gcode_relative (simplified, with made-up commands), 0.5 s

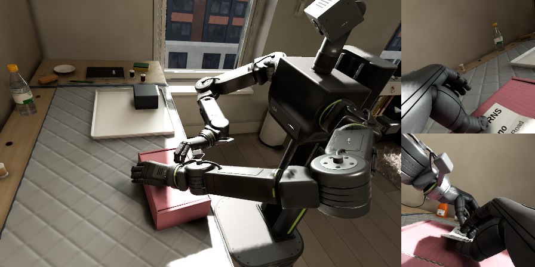R 507 93 106, 48 63 -61, 78 1 62, 13, tips 13 26 104, 18 52 105, 4 51 104, -10 52 102, -23 51 92. L 621 106 104, 18 -53 -83, -90 26 -36, 49, tips 17 -11 104, 17 -73 105, 3 -73 105, -10 -73 102, -23 -75 92. Base. Camera 672 596 644, -29 -74 -60, -95 27 13

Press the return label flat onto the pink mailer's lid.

T1 G91 G1 X-13.8 Y-1.7 Z0.1 A-0.1 B0.2 C0.0 S15.8
T1 M100 (thumb) 0.8 1.0 0.0
T1 M100 (middle) 0.0 1.0 0.4
T1 M100 (ring) 0.0 1.0 0.5
T2 G91 G1 X0.0 Y-0.4 Z0.1 A0.0 B0.0 C0.0 S63.0
T2 M100 (thumb) -3.6 3.7 -0.8
